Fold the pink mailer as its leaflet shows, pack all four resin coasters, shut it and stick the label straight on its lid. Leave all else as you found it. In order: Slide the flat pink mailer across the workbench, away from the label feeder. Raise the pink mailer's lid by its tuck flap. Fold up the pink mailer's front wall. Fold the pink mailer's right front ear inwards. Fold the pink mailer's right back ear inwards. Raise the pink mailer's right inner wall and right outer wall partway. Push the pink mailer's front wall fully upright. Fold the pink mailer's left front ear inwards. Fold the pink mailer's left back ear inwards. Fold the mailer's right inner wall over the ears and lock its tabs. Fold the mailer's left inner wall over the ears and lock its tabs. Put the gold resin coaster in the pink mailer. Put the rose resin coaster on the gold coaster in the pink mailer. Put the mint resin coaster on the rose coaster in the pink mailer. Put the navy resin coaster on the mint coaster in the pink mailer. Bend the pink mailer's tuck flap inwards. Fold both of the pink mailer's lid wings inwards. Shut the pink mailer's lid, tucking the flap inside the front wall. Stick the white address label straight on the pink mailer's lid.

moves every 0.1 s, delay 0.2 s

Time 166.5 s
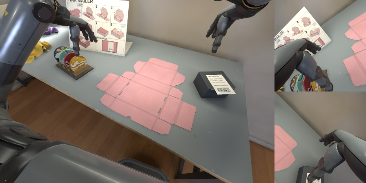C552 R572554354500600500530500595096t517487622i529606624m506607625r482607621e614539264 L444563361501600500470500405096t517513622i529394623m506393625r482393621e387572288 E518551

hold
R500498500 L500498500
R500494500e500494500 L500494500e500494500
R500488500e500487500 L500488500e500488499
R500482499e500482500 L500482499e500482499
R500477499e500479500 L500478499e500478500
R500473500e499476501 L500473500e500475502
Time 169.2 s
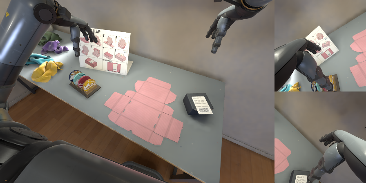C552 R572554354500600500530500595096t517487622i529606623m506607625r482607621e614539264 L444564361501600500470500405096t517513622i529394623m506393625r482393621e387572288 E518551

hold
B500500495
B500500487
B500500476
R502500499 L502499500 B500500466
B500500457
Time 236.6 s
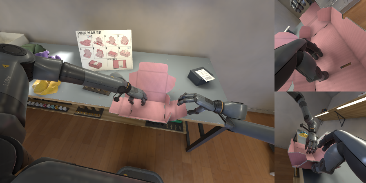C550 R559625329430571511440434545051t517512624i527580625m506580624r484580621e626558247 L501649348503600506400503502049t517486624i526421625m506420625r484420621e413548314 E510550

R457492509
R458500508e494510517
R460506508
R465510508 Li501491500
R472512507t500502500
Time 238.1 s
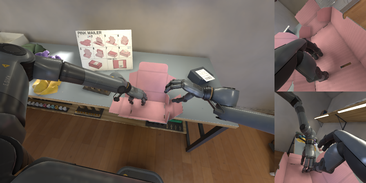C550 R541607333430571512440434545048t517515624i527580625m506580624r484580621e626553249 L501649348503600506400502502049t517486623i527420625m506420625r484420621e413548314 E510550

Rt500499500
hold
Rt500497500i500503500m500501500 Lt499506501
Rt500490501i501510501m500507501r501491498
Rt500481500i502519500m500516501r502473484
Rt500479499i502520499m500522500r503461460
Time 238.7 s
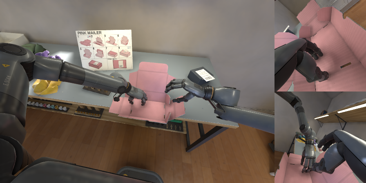C550 R541607333430571511440434545050t517514624i527580625m506580624r484580621e626553249 L501649348502600506400502502049t517486623i527420624m506420625r484420621e413548314 E510550

Rt500483497m500520499r502471455
Ri501507499r500488467 Lt499506500i501494500
Ri500503499
Rr500499494 Li500495501
Rr500501496
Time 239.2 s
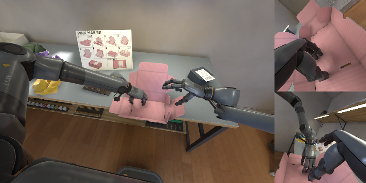C550 R541607333430571511440434545096t516489622i529604624m506606625r487540574e625553249 L501649348502600506400502502050t517486624i527418625m506420625r484420621e413548315 E510550

Li500496501
Rr500501498 Lt499506499
hold
hold
Lt500499500i500497500
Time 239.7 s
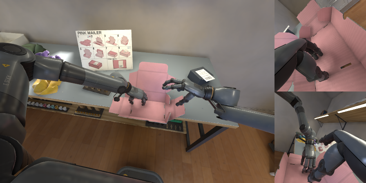C550 R541607333430571511440434545096t516487621i529603624m506607624r487540567e625553249 L501649348502600506400502502051t517487624i527419625m506420625r484420621e413548314 E510550

Lt501495500
hold
Lt501494500i500499500
Lt501494500
Lt501493500
Li500501500
Lt501493501
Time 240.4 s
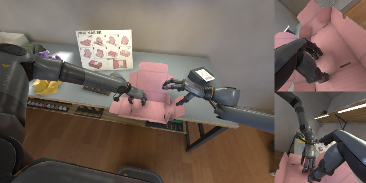C550 R541607333430571511440434545096t516487621i529604624m506607624r487540567e626553249 L501649348503600506400502502054t516490623i527417625m506420625r484420621e413548314 E510550

Lt501493501i500502501
Lt501492500
Li500503501
Li500503500
Lt501496500i500503500
Lt501497500
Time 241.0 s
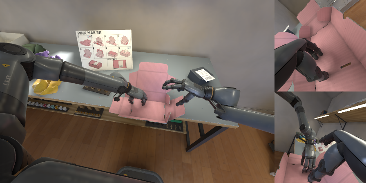C550 R541607333430571511440434545096t516487621i529604624m506607624r487540567e626553249 L501649348502600506400502502049t517485624i527418625m506420625r484420621e413548314 E510550

hold
Li500503500
Lt501498500i500504500
hold
Lt501499500
hold
Ri500502499 Lt501499500
Lt501500500i500504501
Li500505501
hold
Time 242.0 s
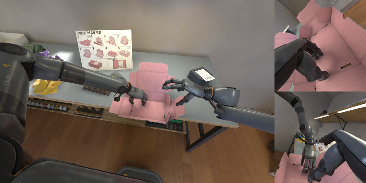C550 R541607333430571511440434545096t516487621i529603624m506607624r487540567e625553249 L501649348502600506400502502049t517485624i527419625m506420625r484420621e413548315 E510550

hold
Li500504500
Lt501500500
Li500504499
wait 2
Lt502501500
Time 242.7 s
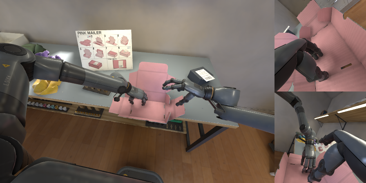C550 R541607333430571511440434545096t516487621i529602625m506607624r487540567e625553249 L501649348503600506400503502049t517486624i527420625m506420625r484420621e413548314 E510550

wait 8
Li500504501
Lt501501500
hold
hold
hold
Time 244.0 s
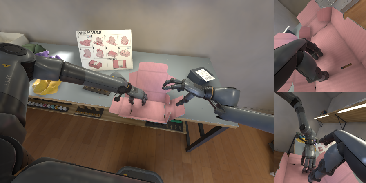C550 R541607333430571511440434545096t516487621i529602625m506607624r487540567e625553249 L501649348503600506400503503050t517486623i527420625m506420625r484420621e413548314 E510550

hold
L496510500t500501501
hold
R493504498496506494500 Li500503500
R483509493491515485500 Li500503499
R478512489487521480500
R478513488486523478500
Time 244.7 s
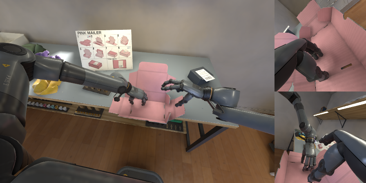C551 R539609332436576513439440551096t516487621i529602625m506607624r487540567e625552248 L501649348502600506400502502050t517486624i526421625m506420625r484420621e412548314 E510550

R481518489486523477500
R484522490486523478500 Lt500502500
R487527493486523478500
R490532495486523477500
R491534495489518481500
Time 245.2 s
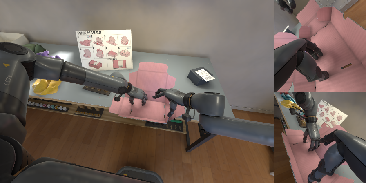C550 R530619325476597508453481586096t516487621i529602625m506607624r487540567e625552249 L501649348502600506400501502050t517486624i527420624m506420625r484420621e413548315 E510550

R491532495493511488500e480522532 Lt499502500
R494533497496506494500
R498534501497502497500 Li500504501
R500526507496500498500
R501511515494500498500
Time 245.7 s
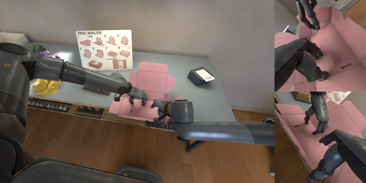C550 R526637322500600496473504596096t516487621i529602625m506607624r487540567e616565267 L501649348502600506400502502049t517486624i527420624m506420625r484420621e413548315 E510550

R502502519492500498500 Lt499502499
R502500519491500498500
R503501518491500497500
R503503517491500497500t500501501e489490517 Lt500499500
R501506512493500498500 Li500503500
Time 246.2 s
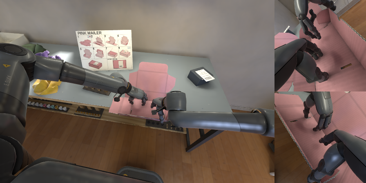C550 R528641328505598482473518595096t517486621i529603625m506607624r487540567e612566274 L501649348503600506400503502051t516488623i527420625m506420625r484420621e413548315 E510550

R500509504495500499500
R500512499496500499500t500506502 L497501500e504494502
R501513498497500499500t500507502 L497487500e499486499
R501511498t499509503 L496479499498492501500i500503499e494478495
R501510497499500500500t499510503 L492481497496481497500i500499500e484484489
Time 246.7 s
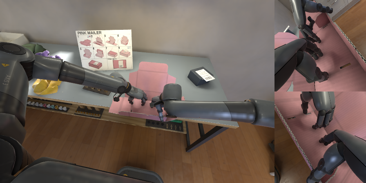C551 R528644331508595471474530592096t517482620i529603625m506607624r487540567e608564279 L501649347502600505400502502050t516487623i526421625m506420625r484420621e413548314 E510550

Rt499510503 L489488493493474495500i500497500e470505481
R501509498t500510503m500500501 L488491491492472493500e460521473
Rt500508502 L486491491492471493500e462529469
L485491491492471493500
Rt500507502 L484491492493470493500
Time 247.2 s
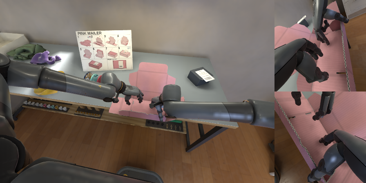C551 R528645331508596472474529592096t517488622i529603625m506607624r487540567e607564280 L496640344509600496407507463050t516487623i527421625m506420625r484420621e401547306 E510550

Rt500506501 L484491491493470494500
Rt500505501 L483492490493471494500
Rt500503500m500501501 L482492489493471493500
L482495488492471493500
Rm500500502 L481499487492471493500
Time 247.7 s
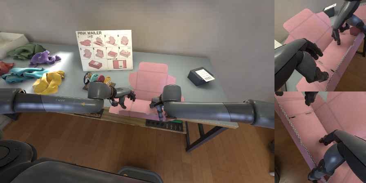C550 R528645331508596473474529592096t517491622i529603625m506607624r487540567e608564280 L487634338524597492442508419050t516487623i527420625m506420625r484420621e386557289 E510550

Rt500502501 L483506489493475494500
Rm500502501 L488516495495482496500
Rt500502501 L494523500497490498500
L498525503
Rt500502500m500502500 L500518507499499500500e503511504
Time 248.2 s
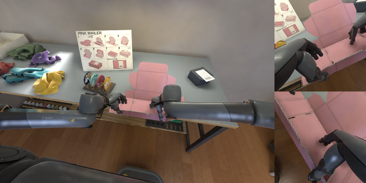C550 R528645331508596473474528593096t517490622i529603624m506606625r487540567e608564280 L479636333537593494482501402050t516487623i527420625m506420625r484420621e380560277 E510550

L501506513e504503508
Rm500503500 L504499519e505501511
Rt500502501 L508500522
L513503522
L518505520t501498501
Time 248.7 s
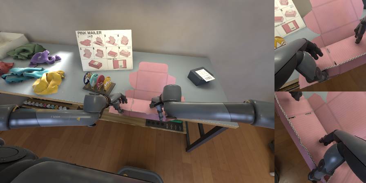C550 R528644331508596473474528593096t517491622i529603624m506606625r487540567e608564280 L480641339537593494484500401051t516488623i527420625m506420625r484420621e382565280 E510550

Rm500503500 L522505515
Rt500502500 L525504509t501497501
Rm500504500 L525503502t502497500
L524502495t502497500
L507499493
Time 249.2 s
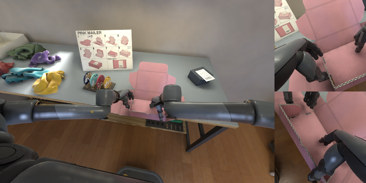C550 R528644331508596473474528592096t517490622i529603624m506606624r487540567e608564279 L491643346537593493484499401051t516487624i527420625m506420625r484420621e389573288 E510550

Rt500501500 L479494494e485480489
L458492501
L453494511t500501500
L459497524t499502500
L469500536
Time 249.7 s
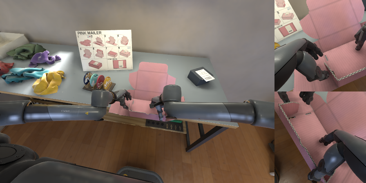C550 R528645331508596473474528592096t518491622i529604624m506606624r487540567e608564280 L483641344537593494484500401048t518485624i527420625m506420625r484420621e386569286 E510550

Rm500504500 L482502544
Rm500505500 L495503548
L512506538
L530509519e520519522
L530509498e513516512
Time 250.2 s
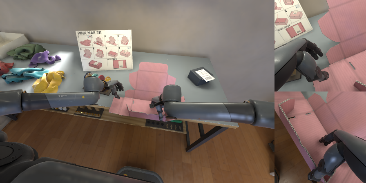C550 R528645331508596473474528593096t518491622i529604624m506606624r487540567e608564279 L472641365537593493484500401050t517486624i527420625m506420625r484419621e386563288 E510550

L514504484
L501499476
Rm500506500 L499494475
Rt499501500 L504493476
L511493477
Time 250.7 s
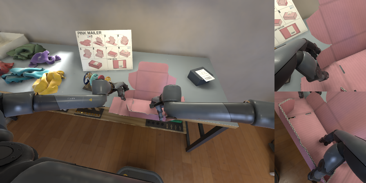C550 R528645331508596473474528593096t518491622i529604624m506606625r487540567e608564279 L481643359537593494484500401050t517486624i527419625m506420625r484420621e389568291 E510550

L517495480i500502500
L523498484
L526501490
L526503497i500502500
L510501500
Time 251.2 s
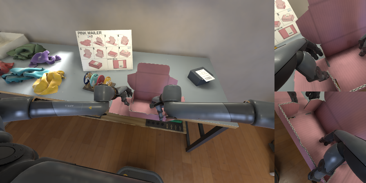C550 R528645331508596473475528593096t518491622i529604624m506606625r487540567e608564279 L489640348537593494484500401050t516486624i527419625m506420625r484420621e388570289 E510550

L481496499t501500499e488483491
Rm500507499 L460492498i500500499e477467480
L454490497
L471489500499498501500i500499500
L501488504497495502500
